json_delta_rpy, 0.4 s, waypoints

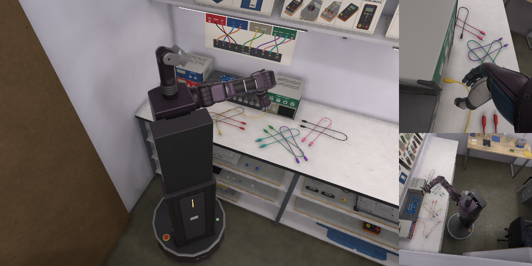R 257 -617 910, 44 -8 -89, -85 -37 -39, 37, tips 12 15 104, 17 64 106, 3 64 105, -10 64 102, -23 66 92. Base. Camera -822 146 2125, 62 -19 -76, -33 -94 -3

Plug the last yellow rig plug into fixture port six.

{"arm": {"position": {"x": 17.1, "y": 25.8, "z": 12.2}, "rotation": {"roll": 16.0, "pitch": -11.9, "yaw": -36.5}, "thumb": {"thumb_x": 0.0, "thumb_y": 0.1, "thumb_z": 0.0}, "ring": {"ring_x": -0.4, "ring_y": 0.1, "ring_z": -0.2}, "little": {"little_x": 0.2, "little_y": -0.5, "little_z": -0.2}}, "base": {"forward": 0.2, "left": -0.2, "turn_left": 0.0}}
